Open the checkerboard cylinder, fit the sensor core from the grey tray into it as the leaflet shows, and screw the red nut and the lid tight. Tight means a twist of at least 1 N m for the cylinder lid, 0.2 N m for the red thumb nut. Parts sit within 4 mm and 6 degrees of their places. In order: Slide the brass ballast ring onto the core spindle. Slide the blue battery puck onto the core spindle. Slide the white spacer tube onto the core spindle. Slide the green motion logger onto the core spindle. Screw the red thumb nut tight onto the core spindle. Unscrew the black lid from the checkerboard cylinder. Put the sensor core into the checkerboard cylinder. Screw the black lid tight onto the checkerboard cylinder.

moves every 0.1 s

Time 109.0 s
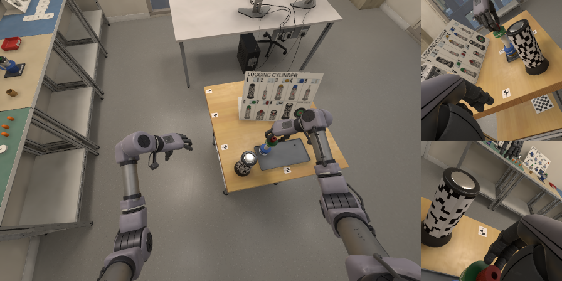C566 R579687333501600501400501505034t515522624i523571625m505571625r489540566l473537559e598637253 L463676312500600500413500451096t515512623i526395624m505394625r484394622l460398603e441647227 E489566

R499499501499446501500
R499498500499454501500
R499497500498476500500
R500499499499493499500
hold
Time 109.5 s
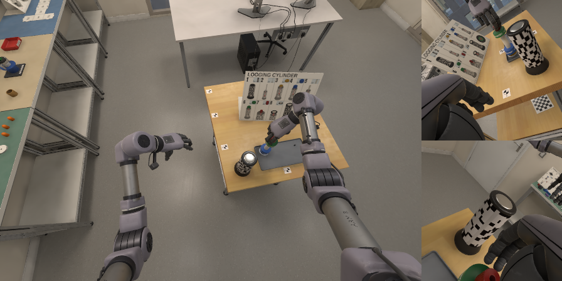C566 R579686333500600501411500454034t515522624i523571625m505571625r489540566l473537559e585630270 L463676312500600500413500451096t515512623i526395624m505394625r484394622l460398603e441647227 E489566

hold
R500499501499500500500t500503500i500498500m500497500
Rt500507500i499495500m500494500
R500500500t500510500i499492500m500491500
Rt500505500i500496500m500495500
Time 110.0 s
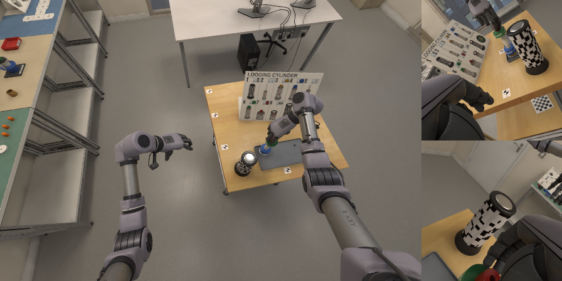C566 R579686333500600500411500454021t515528625i522565625m505565625r489540566l473537559e585630270 L463676312500600500413500451096t515512623i526395624m505394625r484394622l460398603e441647227 E489566

Rt500499500i500496500m500495500
Rt501504499i500499500m500498499
Rt502519495i499492498m500492497r500500498l500500498
Rt503532487i499487495m500487493r500500497
R500501500500508500500t504535484i499485494m500483492l500500497
R500502500500529499500t503531486i499487495r500500497
